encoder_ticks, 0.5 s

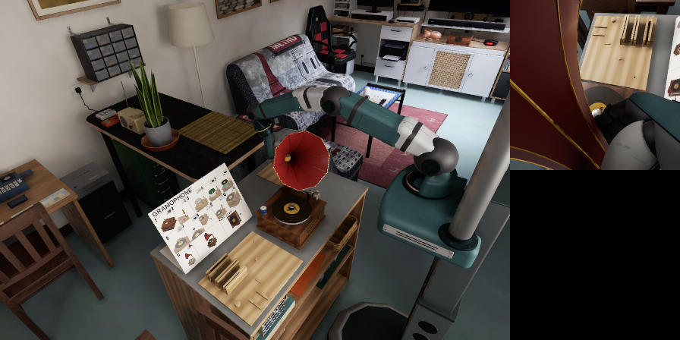R joints -1 65 51 94 -61, 577 -15 345, -64 -53 -55, 3 70 -71, 50, tips 15 14 124, 24 81 126, 6 78 126. Torso joints 925. Base. Camera -7 891 1107, 52 -60 -60, -79 -61 -7
2039,2790,2626,3116,1354,50,15,14,124,24,81,126,6,78,126,925,0,0,2048

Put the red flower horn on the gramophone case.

2041,2800,2623,3110,1352,35,17,51,114,23,62,123,5,59,120,925,0,0,2048
